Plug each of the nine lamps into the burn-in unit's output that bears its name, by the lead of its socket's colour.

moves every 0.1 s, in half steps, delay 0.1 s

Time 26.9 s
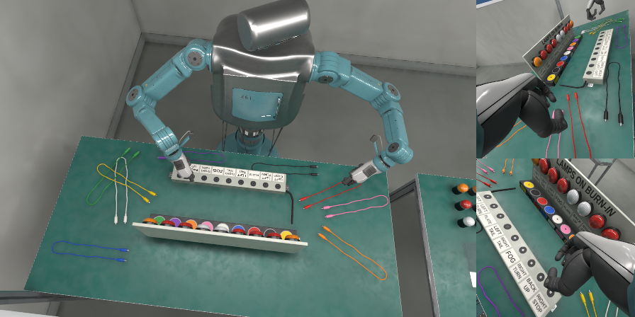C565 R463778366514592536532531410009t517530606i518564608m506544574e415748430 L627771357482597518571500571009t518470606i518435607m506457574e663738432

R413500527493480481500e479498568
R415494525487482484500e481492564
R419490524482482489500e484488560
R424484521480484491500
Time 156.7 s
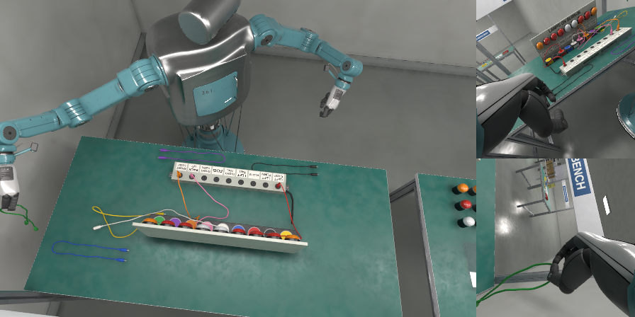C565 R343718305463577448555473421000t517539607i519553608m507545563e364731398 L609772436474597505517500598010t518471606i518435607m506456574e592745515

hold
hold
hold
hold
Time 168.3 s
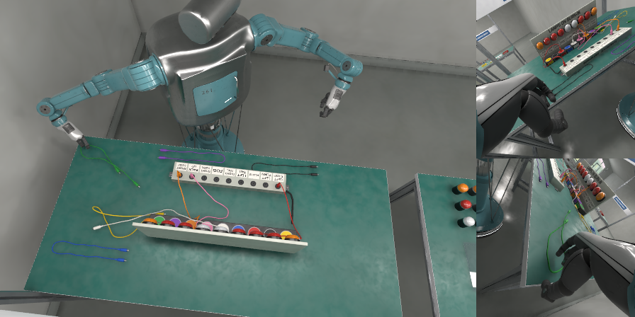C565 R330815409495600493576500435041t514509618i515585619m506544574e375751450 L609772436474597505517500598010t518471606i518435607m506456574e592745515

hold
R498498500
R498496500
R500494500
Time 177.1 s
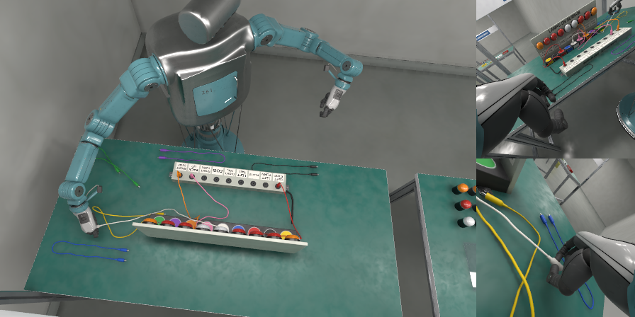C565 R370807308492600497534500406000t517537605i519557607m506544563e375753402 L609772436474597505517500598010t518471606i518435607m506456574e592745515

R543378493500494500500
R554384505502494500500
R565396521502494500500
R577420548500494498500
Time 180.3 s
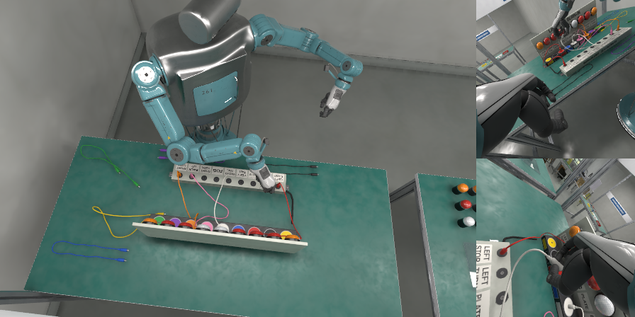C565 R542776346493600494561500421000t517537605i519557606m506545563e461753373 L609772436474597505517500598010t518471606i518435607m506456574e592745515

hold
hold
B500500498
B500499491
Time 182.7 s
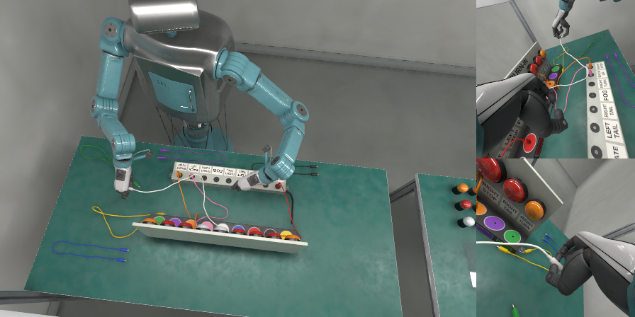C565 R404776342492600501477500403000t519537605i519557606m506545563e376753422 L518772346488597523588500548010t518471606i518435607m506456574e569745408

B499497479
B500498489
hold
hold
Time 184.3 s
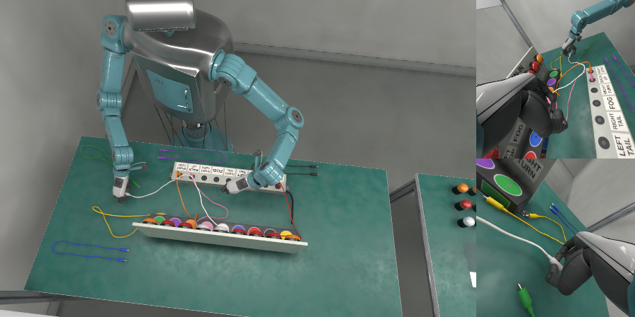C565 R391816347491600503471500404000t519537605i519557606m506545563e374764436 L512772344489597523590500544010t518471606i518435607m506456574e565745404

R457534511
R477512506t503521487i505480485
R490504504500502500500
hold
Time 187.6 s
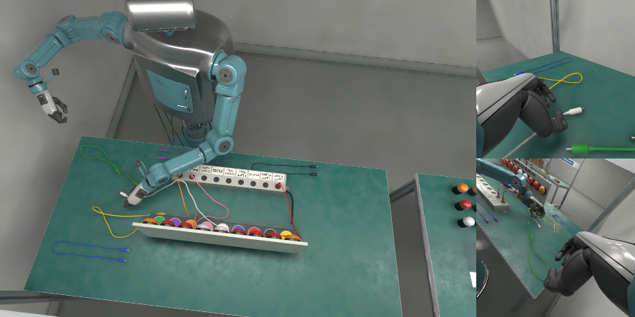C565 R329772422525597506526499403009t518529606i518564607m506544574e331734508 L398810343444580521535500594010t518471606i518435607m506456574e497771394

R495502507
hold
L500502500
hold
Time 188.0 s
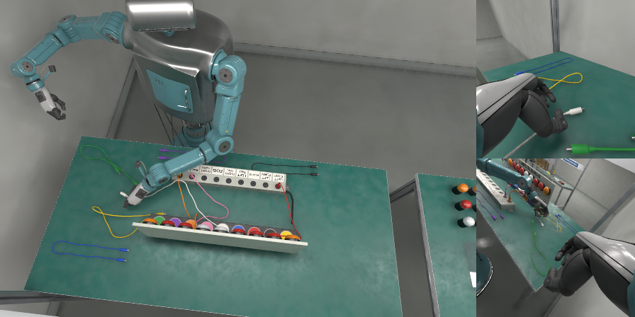C565 R327772423525597507528500404009t518529606i518564607m506544574e331734508 L398810343444580521535500594010t518471606i518435607m506456574e497771394

hold
hold
L496518499500512500500
L489534498500522500500
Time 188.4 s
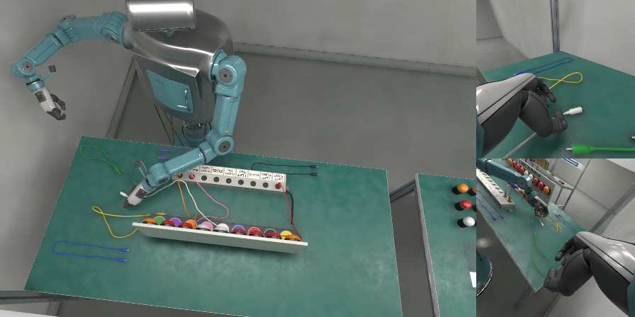C565 R327772424525597507528500404009t518529606i518564607m506544574e331734508 L398812343444580523538500592010t518471606i518435607m506456574e496770393

L486536498500516500500
L481532505
L482526511
L487520508
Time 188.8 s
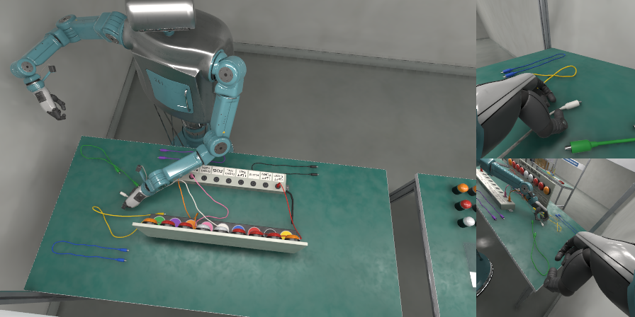C565 R327772423525597507528500404009t518529606i518564607m506544574e331734508 L394818344446580527545500589010t518471606i518435607m506456574e492768391

L492518503
R500500500 L496516501
Li500500501
L500510502t499500501
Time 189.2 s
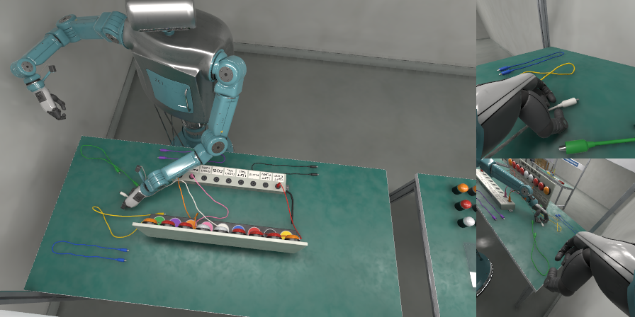C565 R327772424525597507528500404009t518529606i518564607m506544574e331734508 L393820344446580526544501590009t518471606i518436607m506456574e491768391

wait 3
Lt499495500i500504501
hold
hold
Li500504500
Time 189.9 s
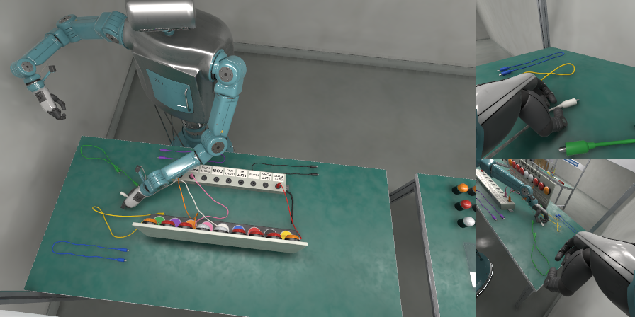C565 R327772424525597507528500404009t518529606i518564607m506544574e331734508 L393820344446580526544501590004t518467606i518439607m506456574e490768391

Li500504500
Lt499498501i500504501
Lt499498501i500504501
Lt499497501i500504501
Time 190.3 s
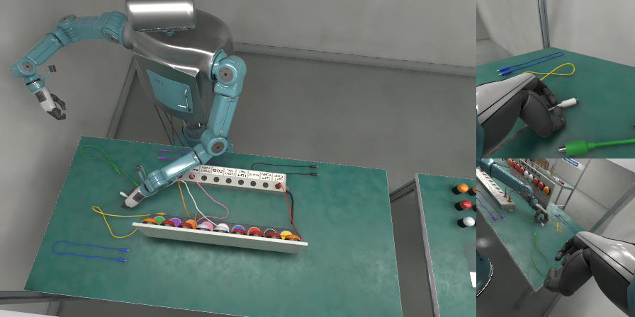C565 R327772424525597507528500404009t518529606i518564607m506544574e331734508 L393820344446580526544501590000t518465606i519443608m506456574e490768391

Li500505500
Lt499497500i500505500
Lt499502500i500501500
Lt500492495i502509495m500500498
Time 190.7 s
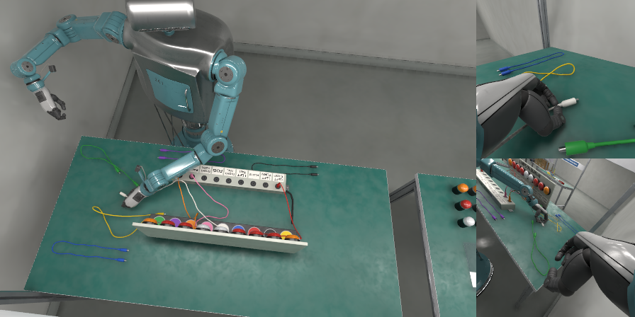C565 R327772424525597507528500404009t518529606i518564607m506544574e331734508 L393820344446580526544501590000t518464607i519446608m506456574e490768391

Lt502482488i504517488m500500497
Lt503475483i505522482m500500497
Lm500500497
Lt502478486i504518486m500500497
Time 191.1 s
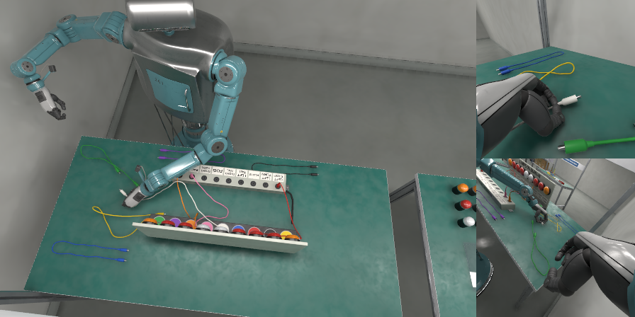C565 R327772424525597507528500404009t518529606i518564607m506544574e331734508 L393821344446580527544500590000t519460604i520451605m506456571e490768391

Li504518487m500500497
Lt502478486i504518486m500500497
Lt503478485i505519485m500500497
Lt503477484i505520484m500500497
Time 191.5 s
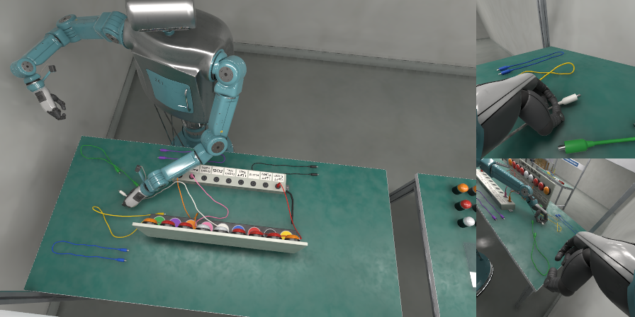C565 R327772424525597507528500404009t518529606i518564607m506544574e331734508 L393821344446580527544500590000t519460605i520451606m507456567e490768391

L502494500m500500497
L502472500m500500497
L505434495t503478484i505519484
L512400490t502481488i504517488m500499498
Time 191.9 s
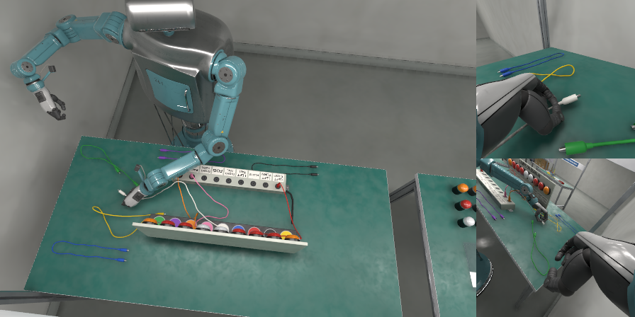C565 R327772423525597507528500404009t518529606i518564607m506544574e331734508 L394814344446580527545500590000t519459605i520451606m507456564e493769391

L519378483t501485491i503514491m500499497
L523370478t501486492i502512492m500499498e529474458
L514372463t502484489i503515489
L497382444t503481487i504517487m500500501
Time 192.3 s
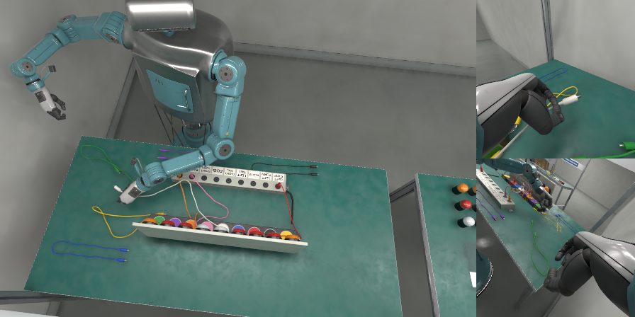C565 R327772423525597507528500404009t518529606i518564607m506544574e331734508 L398788339446580526544500590000t518460606i520451607m507455561e498764383

L471402424
L446426408t502485491i503513491m500499500
L437436403500502500500t501488493i502510493
L444428410500504500500t502486491i503513491
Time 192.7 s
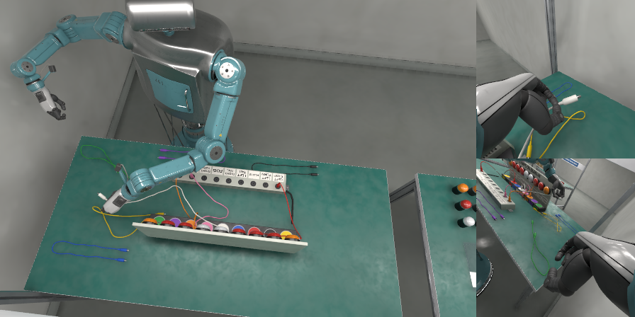C565 R327772423525597507528500404009t518529606i518564607m506544574e331734508 L389771321447580528545500589000t518460606i520451607m507454562e483747372

L459418428498506500500t502482488i504516488m500501501
L481410450498514500500t503480486i504518486
L498406466498520498500t503478484i505519484
L515400479498524498500t503476482i505521482
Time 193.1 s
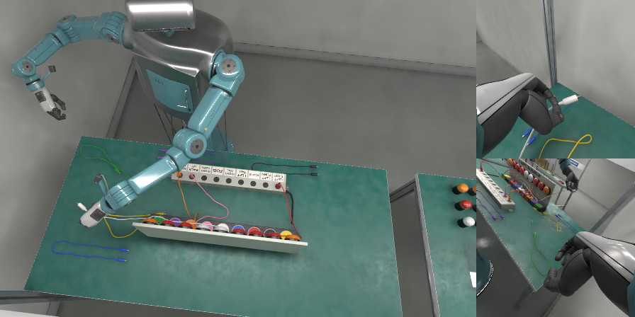C565 R327772423525597507528500404009t518529606i518564607m506544574e331734508 L384753310450580532554500584000t518459606i520451607m507455562e470723368

L533392492498528498500
L547408502495528497500t503478483i505520483
L552444509495522497500t503481487i504517487m500499499
L555478515497518496500t502485490i503514490m500499498
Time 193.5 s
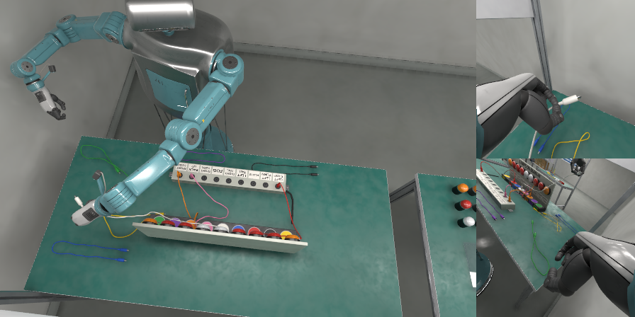C565 R327772424525597507528500404009t518529606i518564607m506544574e331734508 L394734311459582539569501572000t518459606i520451607m507455562e472710365

L556488517497516496500m500499499e557540478
L560488518495516497500t503482488i504516488
L584500526493522493500t503480486i504518486m500501501
L610512536490530491500t504478484i505520484
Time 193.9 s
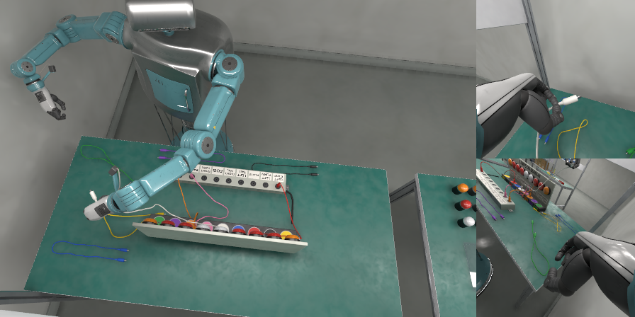C565 R327772424525597507528500404009t518529606i518564607m506544574e331734508 L406733314466585540577501564000t518459606i520451607m507454561e485719361

L621524542486534490500t504476482i505521482
L621534542482532489500m500500501
L619540543478532488500
L617544543476530488500
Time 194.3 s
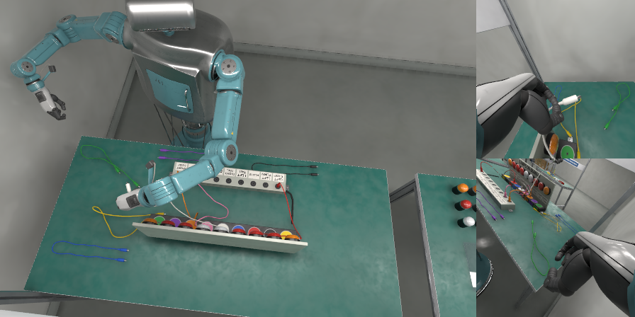C565 R327772423525597507528500404009t518529606i518564607m506544574e331734508 L432739323481592534590502544000t518459606i520451607m507455562e505732361

L615548543472528489500
L615550543470526489500
L613552542465524488500
L611552542461522488500
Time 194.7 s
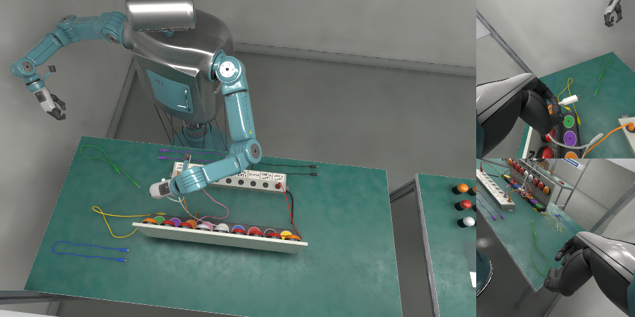C565 R327772423525597507528500404009t518529606i518564607m506544574e331734508 L456750331494599514596502527000t518459606i520451607m507455562e528741368

L611552542458518491500
L608550540458516493500
L591542535462512494500
L576534530469510495500
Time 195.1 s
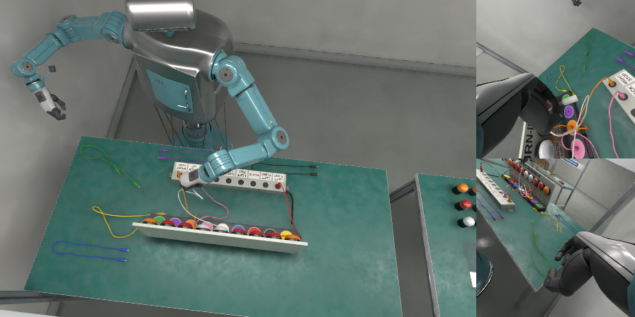C565 R327772424525597507528500404009t518529606i518564607m506544574e331734508 L478760338499599485599503515000t518459606i520451607m507455562e554742386

L566530527471508495500e577482582
L566530527469508497500e551518595
L568530529469506497500e519564610
L574534530467504497500e497582626
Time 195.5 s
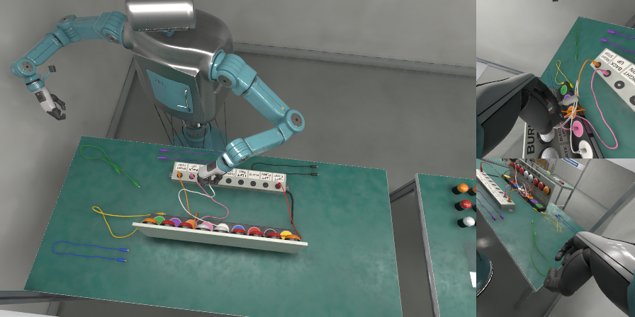C565 R327772424525597507528500404009t518529606i518564607m506544574e331734508 L492765343499593462600504508000t518459606i520451607m507455562e565746405

L585538534461504497500e492572654
L600542540455504496500e484554681
L611542544451502496500e468532692
L613540546451500496500e452514683
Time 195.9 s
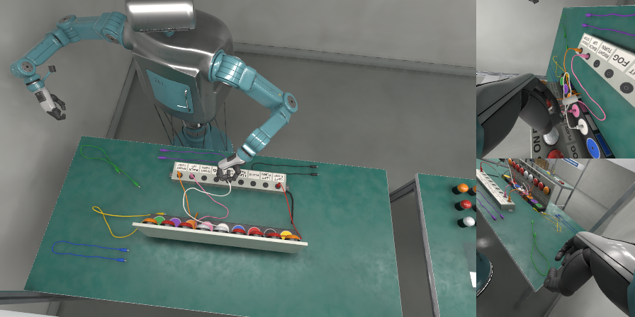C565 R327772423525597507528500404009t518529606i518564607m506544574e331735508 L511773350499576435600505504000t518459606i520451607m507455562e561758441

L615536545451498496500e438504659
L611532544453498496500e427504622
L576522530465498498500e445506570
L533510513
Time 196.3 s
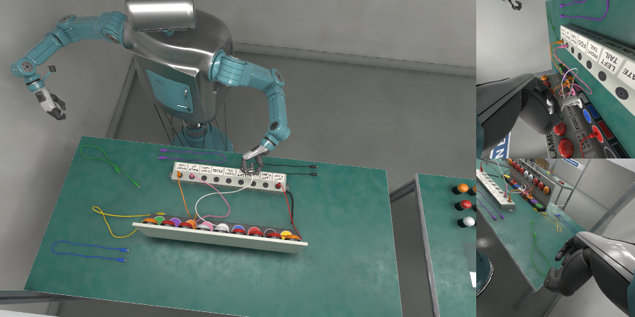C565 R327772424525597507528500404009t518529606i518564607m506544574e331734508 L533778358501553415600505504000t518459606i520451607m507455562e549759467

Lt504477482
Lt503480486i504518486m500500499
Lt502484489i503515489m500499498
Lt501488492i502512492
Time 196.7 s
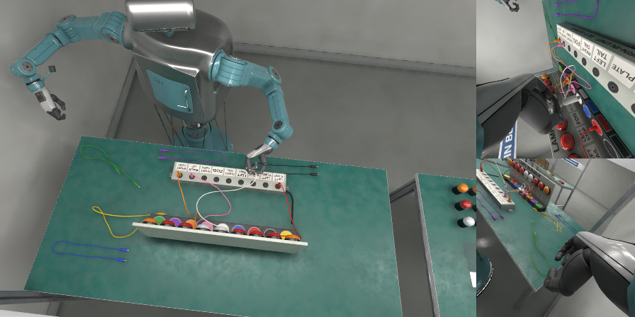C565 R327772424525597507528500404009t518529606i518564607m506544574e331734508 L534778358501551414600504504000t518459606i520451607m507455562e548759467

Lt501488493i502511493m499500500
L500528500496500499500m500501501
L502566500490500500500e475512508
L502576502490500500500i502511492m500500501e481510507
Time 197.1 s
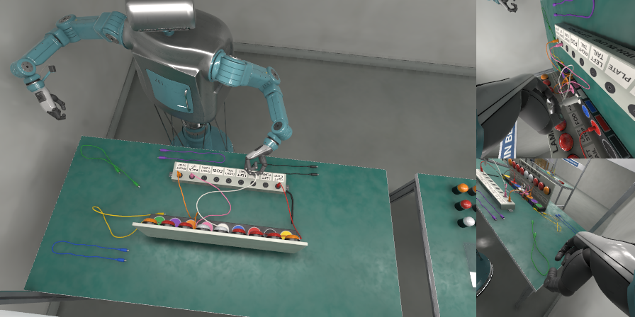C565 R327772424525597507528500404009t518529606i518564607m506544574e331734508 L534784358501549413600504503000t518459606i520451607m507455562e546761468

L502558502
L500536500t502486491i503513490
L500518500t501488493i502511492
L500508502
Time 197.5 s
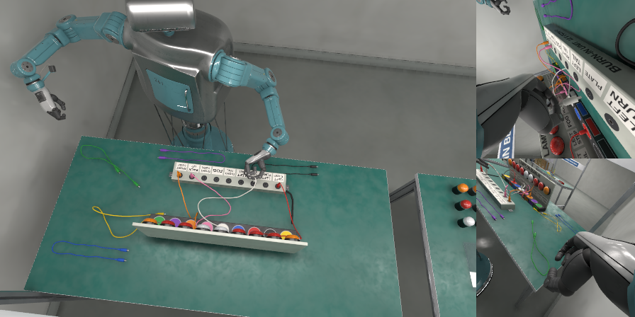C565 R327772423525597507528500404009t518529606i518564607m506544574e331734508 L534793358501546411600504503000t518459606i520451607m506455562e543762468

Lt502488493
L500502500
hold
hold
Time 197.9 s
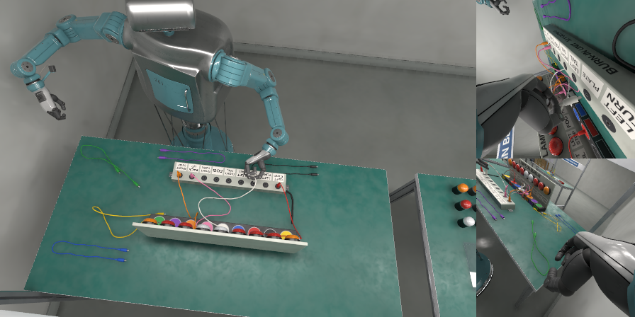C565 R327772423525597507528500404009t518529606i518564607m506544574e331734508 L534793358501547412600504503000t518459606i520451607m506455562e543762468

L500504498497500505500
L502508498493500509500
L502512498492500512500
L502512498492500512500
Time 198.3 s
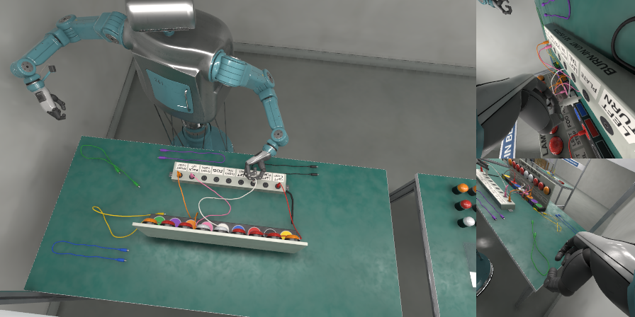C565 R327772423525597507528500404009t518529606i518564607m506544574e331734508 L534795358498543410600509503000t518459606i520451607m506455562e541765467

L500512500
L500512500498500502500
L500510500
L500510500
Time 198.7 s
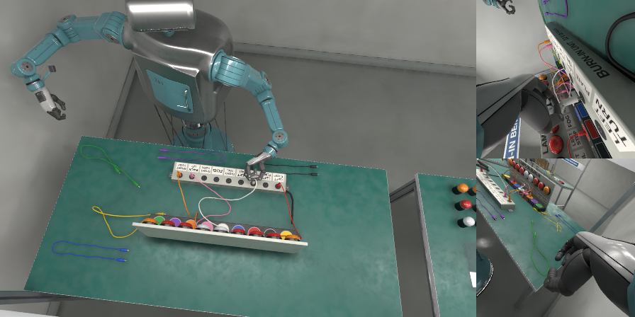C565 R327772424525597507528500404009t518529606i518564607m506544574e331734508 L534797357497541409599513503000t518459606i520451607m506455562e539766466

L502512502t502487492i503512492
L502516502t502484490i503514489
L502518502t503482488i504516488
L502522502t503480486i504518486
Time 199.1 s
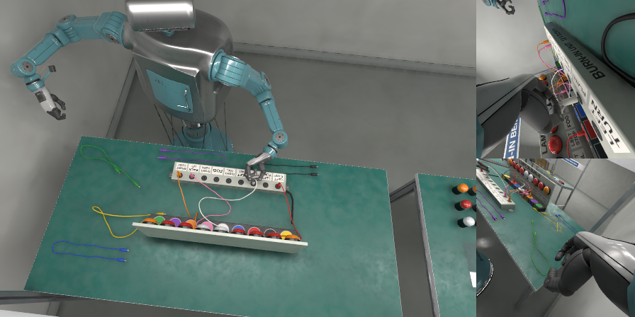C565 R327772424525597507528500404009t518529606i518564607m506544574e331734508 L534798358497541409599513502000t517459606i519450607m506455562e538767466

L502524502t504478484i505520483
L504528501t504476482i505522481
L502526502
L502530502
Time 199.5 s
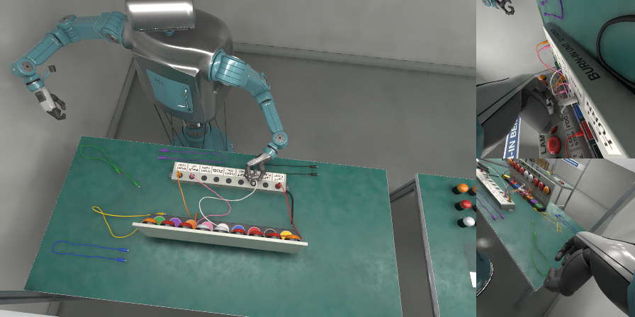C565 R327772424525597507528500404009t518529606i518564607m506544574e331734508 L534799358497540408599513502000t517459606i519450607m506455562e538767465

L502532502
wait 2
Re507518495
Re516546485
Re524566474
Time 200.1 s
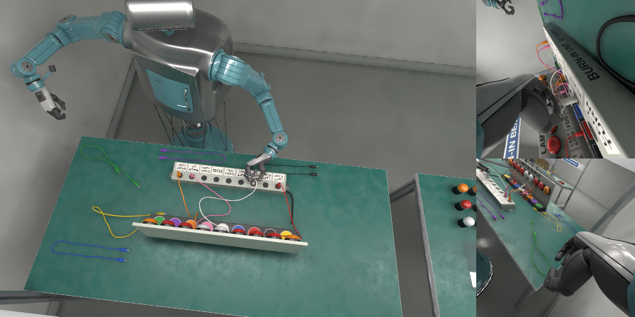C565 R327772424525597507528500404009t518529606i518564607m506544574e333739507 L534799358497540409599513502000t517458606i519450607m506455562e538767465

Re528570465
Re529566458
Re531562454
Re530558450
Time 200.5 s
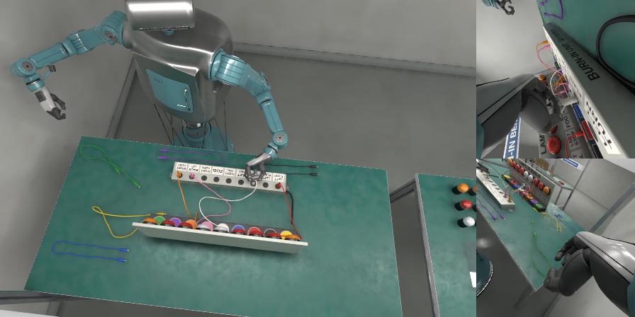C565 R327772424525597507528500404009t518529606i518564607m506544574e339753499 L534799358497540409599513502000t517458606i519450607m506455562e538767465

Re528546453
hold
hold
hold
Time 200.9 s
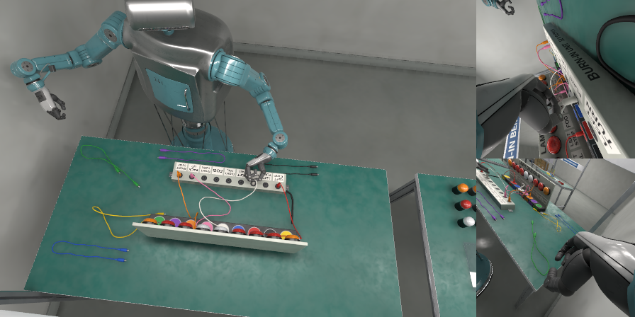C565 R327772424525597507528500404009t518529606i518564607m506544574e343759493 L534799358497540409599513502000t517458606i519450607m506455562e538767465

hold
L500516500500500500500t505477482
Re495494507 L498504500t504483487i504515487m500500502
L498502500t502497497i501500496m500501504
L498500502t500509501i498487500m500503508
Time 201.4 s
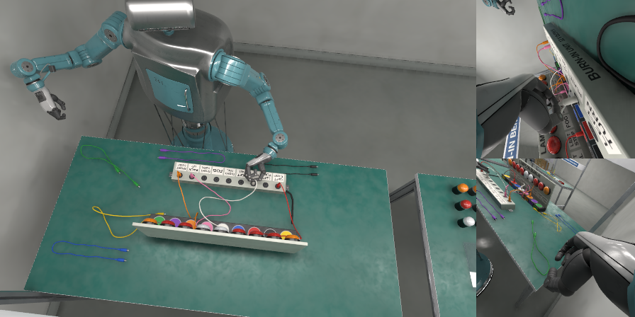C565 R327772423525597507528500404009t518529606i518564607m506544574e342758494 L534799358497541409599513502000t517459606i520450607m506455563e538767466

L494490515t500513503i498485502m500501506
L488476526502500500500t500514504i497485502m500500506
L478462516516494499500t500507500i499494501m500499505e526464534
L469456495532486499500t500501499i500499500m500500504e564448518
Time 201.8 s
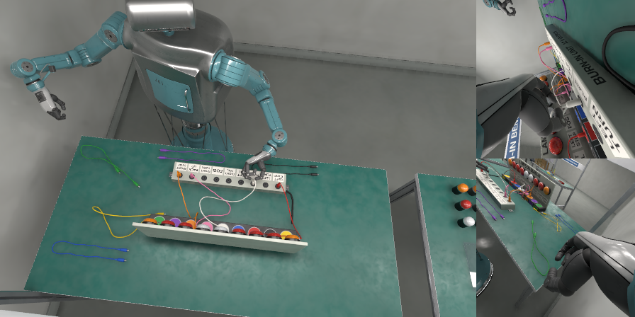C565 R327772424525597507528500404009t518529606i518564607m506544574e342758494 L533796361498542410599513503011t517471608i517434608m506456571e539763470

L464458482543482501500i500502500e585446489
L465462475547482504500t500499499e566478458
L469466471552482505500e547506429
L472468468556480507500e544512403
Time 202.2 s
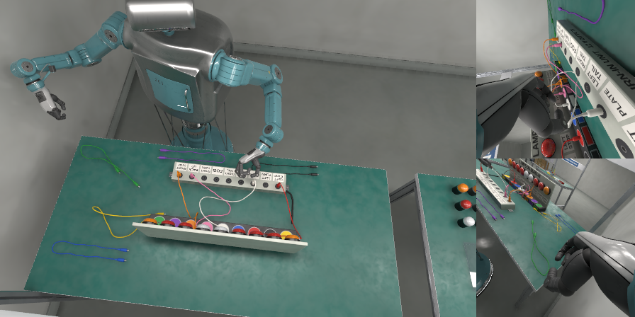C565 R327772424525597507528500404009t518529606i518564607m506544574e342758494 L526788358507568427598510518010t517471607i517435608m506457574e553758463

L474470468559480510500
L476472468559482514500
L474472468560484516500
L474472468558486517500
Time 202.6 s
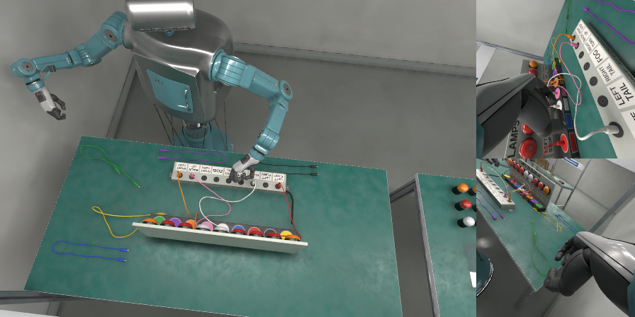C565 R327772423525597507528500404009t518529606i518564607m506544574e342758494 L520783352508592461594506534010t517471606i517435608m506457574e563757438

L472470466556490517500
L470470465556492519500
L472470466550494518500
L475472470543496517500
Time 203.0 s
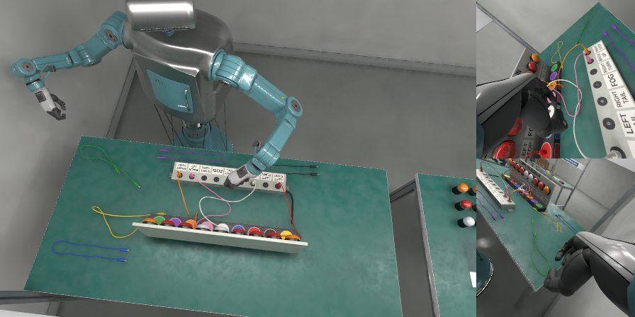C565 R327772423525597507528500404009t518529606i518564607m506544574e342758494 L514777347498600501591502542010t517471606i517435608m506457574e567748413

L480478475533498513500
L484484480522498508500
L492490489511498506500
hold
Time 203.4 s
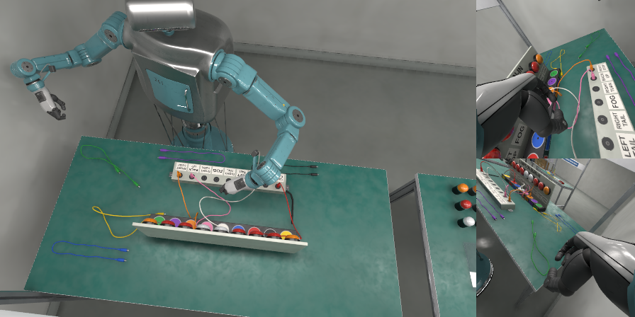C565 R327772423525597507528500404009t518529606i518564607m506544574e342758494 L510772343490597523590499544010t517471606i517435608m506457574e566743403

L498500500
hold
hold
B500501502
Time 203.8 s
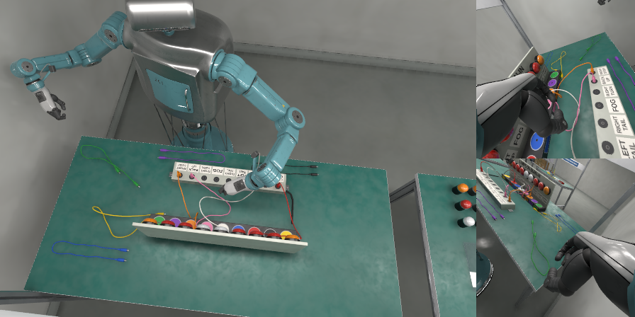C565 R327772423525597507528500404009t518529606i518564607m506544574e342758494 L510772343488597523590500544010t517471606i517435608m506457574e566743403

B500502510
B500505522
B500508535
B499511547
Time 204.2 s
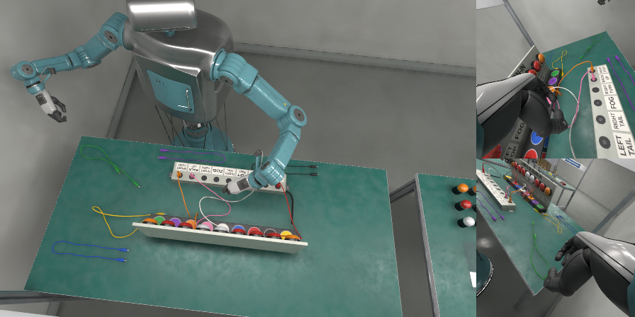C565 R331772417525597508532500405009t518529606i518564607m506544574e343758486 L516772345487597522588500548010t517471606i517435608m506457574e571743409

B499513557
B499515565
B499516571
B498516574
